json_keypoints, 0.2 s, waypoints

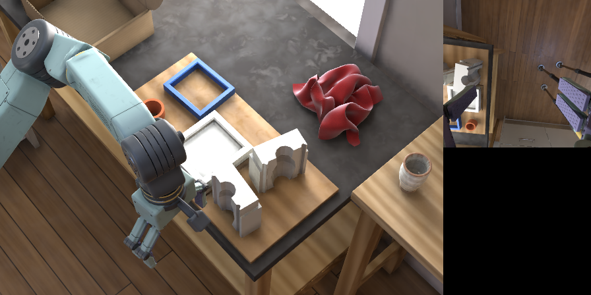R 397 -395 297, -1 -4 -100, -97 23 0, 120. Camera 28 -721 1365, 44 27 -86, 49 -87 -3
{"arm": {"points": [398.0, -390.2, 416.9, 464.7, -410.7, 296.8, 328.4, -378.9, 297.2]}}

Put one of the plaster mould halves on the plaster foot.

{"arm": {"points": [420.1, -384.7, 406.6, 488.5, -401.3, 286.9, 349.3, -386.3, 287.1]}}
